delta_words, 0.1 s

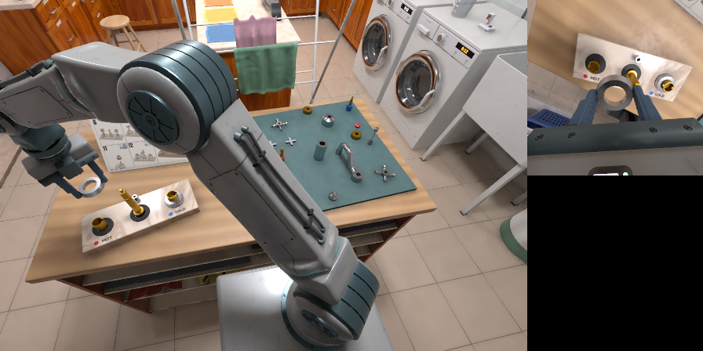R -412 480 327, 0 100 0, 69 0 72, 52. Base. Camera 683, 0 80 59, 100 0 0

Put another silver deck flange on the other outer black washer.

R left 33 down 15 near 23 ccw 3 close 10 B500500500
